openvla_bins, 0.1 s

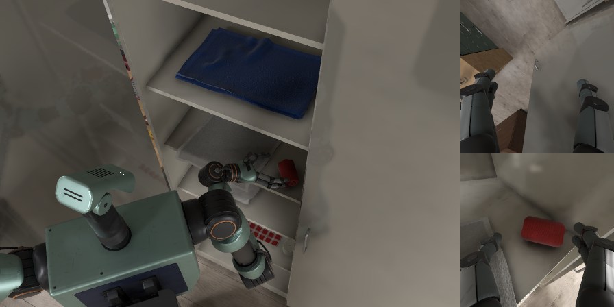R 150 52 1535, 89 -6 46, 38 66 -65, 116, tips 0 -67 146, 12 66 147, -12 66 146. L -632 169 1273, 6 56 83, 96 -27 11, 126, tips 0 75 145, 12 -74 147, -12 -74 147. Camera 1691, -6 -56 -83

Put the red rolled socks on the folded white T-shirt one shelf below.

134 131 131 127 124 127 235 128 128 128 128 128 128 128 128 128 128 128 128 128 128 128 255 128 128 128 128 128 128 128 128 128
